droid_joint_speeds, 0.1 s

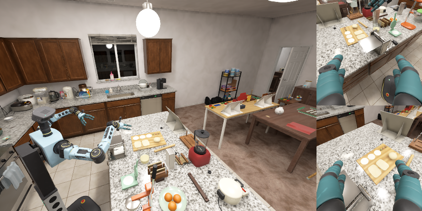R joints 78 73 -61 108 -111 58 -62, 609 -321 357, 80 14 -58, 17 -98 0, 112, tips 19 -66 131, 19 66 131, -19 66 131, -19 -66 131. L joints 73 69 -54 116 -64 60 -117, 470 130 358, 28 -77 -58, -94 -34 0, 112, tips 19 66 131, 19 -66 131, -19 -66 131, -19 66 131. Torso joints 825. Base. Camera -204 -1301 1127, 76 51 -40, 55 -84 -2

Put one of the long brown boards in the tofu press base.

[0.00, 0.03, 0.01, 0.02, 0.01, -0.01, 0.00, 0.00, 0.000, 0.000, 0.000, 0.000, 0.000, 0.000, 0.000, 0.000, 0.000, 0.000, 0.000, 0.000, 0.00, 0.01, 0.00, 0.03, 0.00, -0.01, 0.02, 0.00, 0.000, 0.000, 0.000, 0.000, 0.000, 0.000, 0.000, 0.000, 0.000, 0.000, 0.000, 0.000, 0.000, -0.112, -0.242, 0.23]
